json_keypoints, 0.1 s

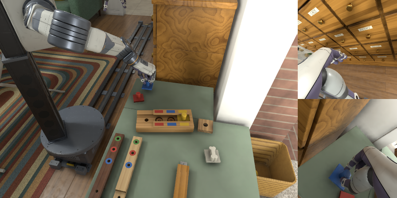R 442 -386 58, 0 0 -100, 93 -36 0, 5, tips 15 33 124, 15 61 125, 7 44 67, -10 40 59, -21 40 53. L 442 91 255, 0 0 -100, -100 0 0, 96, tips 15 12 123, 21 -106 124, 4 -106 125, -13 -107 122, -28 -104 102. Camera 146 -1126 693, 27 68 -68, 92 -39 -2
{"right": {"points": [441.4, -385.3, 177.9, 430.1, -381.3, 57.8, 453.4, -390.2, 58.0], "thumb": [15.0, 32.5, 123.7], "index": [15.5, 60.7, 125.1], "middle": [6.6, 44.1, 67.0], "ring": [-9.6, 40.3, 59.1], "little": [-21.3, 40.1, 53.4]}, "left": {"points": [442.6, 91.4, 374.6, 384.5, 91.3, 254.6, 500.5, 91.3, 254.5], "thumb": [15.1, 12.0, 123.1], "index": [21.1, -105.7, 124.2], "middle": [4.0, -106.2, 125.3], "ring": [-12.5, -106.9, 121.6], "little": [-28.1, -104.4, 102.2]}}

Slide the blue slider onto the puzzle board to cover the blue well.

{"right": {"points": [432.2, -406.4, 198.3, 421.5, -404.8, 78.4, 440.3, -411.6, 78.3], "thumb": [15.9, 42.1, 120.9], "index": [17.3, 50.4, 121.2], "middle": [6.6, 44.1, 65.3], "ring": [-9.7, 40.8, 57.3], "little": [-21.2, 41.2, 51.8]}, "left": {"points": [442.1, 91.2, 374.8, 384.0, 91.2, 254.8, 500.0, 91.3, 254.8]}}
